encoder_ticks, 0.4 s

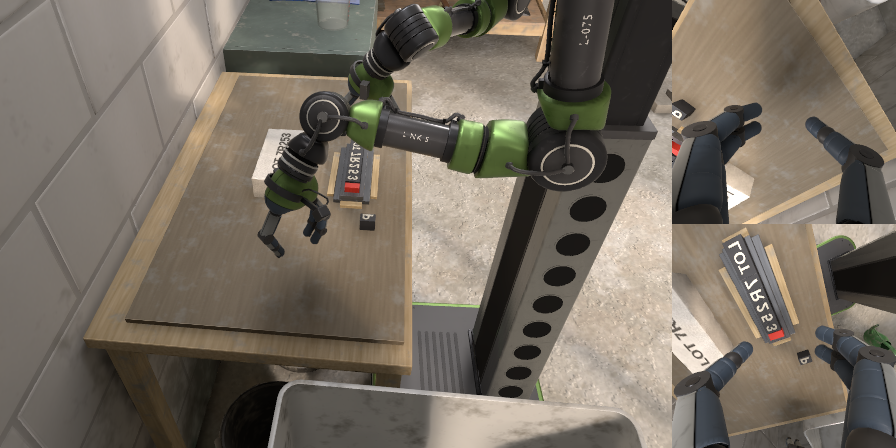R joints -52 -25 125 -37 -86 -112, 283 -67 167, 0 0 -100, -95 31 0, 69, tips 0 -44 145, 12 42 147, -12 42 147. L joints -8 -17 115 -30 -71 -129, 403 230 138, 0 0 -100, 76 65 0, 48, tips 0 33 146, 12 -32 146, -12 -33 147. Torso joints 832. Base. Camera 291 886 804, 5 -72 -69, -100 -6 0
1451,1769,3468,1623,1071,778,69,0,-44,145,12,42,147,-12,42,147,1961,1855,3351,1704,1241,580,48,0,33,146,12,-32,146,-12,-33,147,832,0,0,2048

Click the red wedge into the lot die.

done
